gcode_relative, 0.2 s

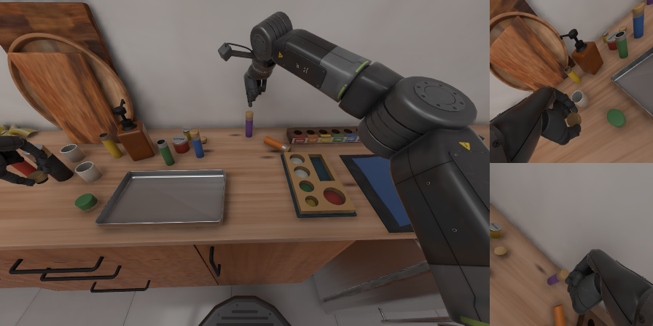R 690 -19 160, -1 0 -100, 98 21 -1, 0, tips 21 44 80, 17 48 125, 6 44 74, -10 40 66, -22 39 60. L 403 504 115, 0 -1 -100, -100 0 0, 22, tips 15 -27 124, 24 -63 126, 6 -65 125, -10 -42 56, -22 -41 51. Base. Head 0 37. Camera 144 3 412, 71 0 -70, 0 -100 0

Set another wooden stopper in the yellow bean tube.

T2 G91 G1 X21.6 Y-14.7 Z13.7 A0.0 B0.0 C0.0 S7.3
